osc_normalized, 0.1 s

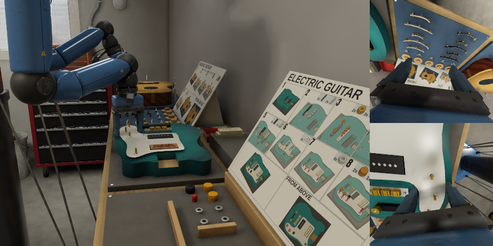R 301 -42 940, 0 0 -100, -99 -13 0, 69. L 352 286 1065, 37 0 -93, 0 100 0, 94. Base. Camera 151 -1037 1260, 32 90 -28, 94 -33 1

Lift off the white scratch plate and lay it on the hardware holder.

[0.001, 0.000, 0.026, 0.000, 0.000, 0.000, -0.15, 0.000, 0.000, 0.000, 0.000, 0.000, 0.000, -1.00, 0.000, 0.000, 0.000]
